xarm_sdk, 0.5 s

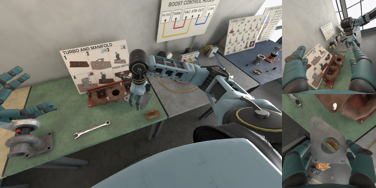R 393 -151 183, -1 -1 -100, 64 -77 0, 84, tips 19 -51 132, 19 49 133, -19 56 132, -19 -55 132. L 421 172 391, 41 -91 -8, -85 -35 -40, 112, tips 19 66 131, 19 -66 131, -19 -66 131, -19 66 131. Base. Head -25 54. Camera 120 -30 634, 53 -25 -81, -42 -91 0
right.set_servo_cartesian([393.0, -151.2, 183.3, 180.0, 0.7, 39.6])
right.set_gripper_position(637)
right.move_thumb(18.6, -50.8, 131.8)
right.move_index(18.6, 49.2, 132.9)
right.move_middle(-18.6, 55.9, 131.8)
right.move_ring(-18.6, -55.2, 131.8)
left.set_servo_cartesian([420.5, 171.6, 390.6, -101.8, -66.1, -145.0])
left.set_gripper_position(850)
left.move_thumb(18.6, 66.1, 131.0)
left.move_index(18.6, -66.2, 131.0)
left.move_middle(-18.6, -66.2, 131.0)
left.move_ring(-18.6, 66.2, 131.0)
base.move(0.0, 0.0, 0.0)
head.move(-25.0, 54.1)

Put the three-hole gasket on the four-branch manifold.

right.set_servo_cartesian([484.2, -72.7, 204.8, 179.8, 0.5, 82.1])
right.set_gripper_position(527)
right.move_thumb(18.6, -37.6, 132.7)
right.move_index(18.6, 28.9, 132.7)
right.move_middle(-18.6, 28.9, 133.4)
right.move_ring(-18.6, -28.9, 132.9)
left.set_servo_cartesian([420.2, 172.2, 390.5, -101.7, -66.0, -145.1])
